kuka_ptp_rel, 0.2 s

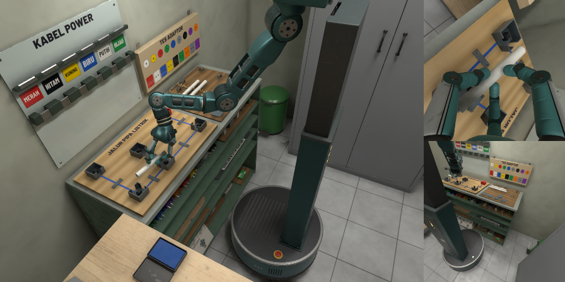R joints -36 30 73 32 -112 12, 436 392 951, 17 60 -78, 88 27 40, 24, tips 0 -17 151, 22 13 152, -16 10 151. Torso joints 773. Base. Camera -208 988 1823, 38 -62 -68, -88 -47 -6

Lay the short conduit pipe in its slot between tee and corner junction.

PTP_REL {A1 -1.30, A2 2.68, A3 -7.69, A4 -1.70, A5 2.21, A6 -5.57}
GRIP(9.4)
